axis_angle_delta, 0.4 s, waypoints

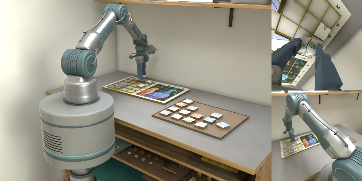R 763 127 73, 20 2 -98, 95 23 20, 46. Base. Camera -933 -968 652, 78 53 -33, 56 -83 0

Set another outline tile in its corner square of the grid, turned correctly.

position: 2.8 8.9 -1.5; rotation: 0.06 -0.01 -1.00 14.9; gripper: 4.0
base: 0.1 0.0 0.0
